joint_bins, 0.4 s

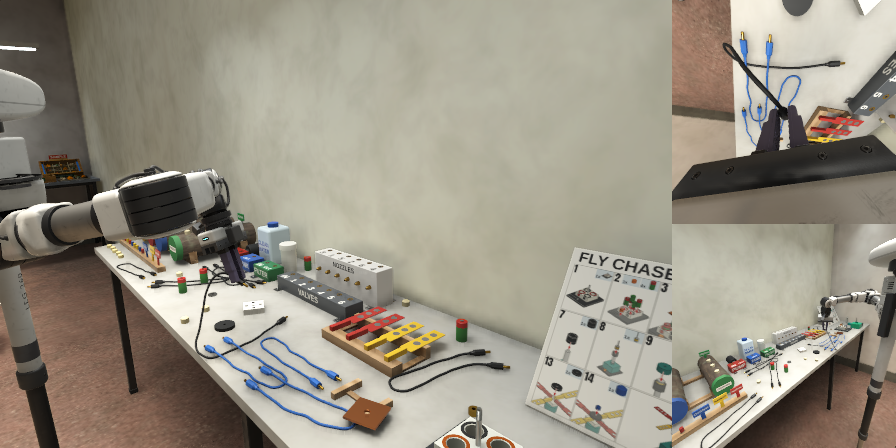R joints 30 100 -86 129 86 -97 -55, 604 181 173, 27 -14 -95, 46 89 0, 13. Torso joints 615. Base. Camera 784 -798 504, 6 97 -22, 100 -7 -4

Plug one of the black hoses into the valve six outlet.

137 122 152 133 171 125 174 1 129 128 128 128
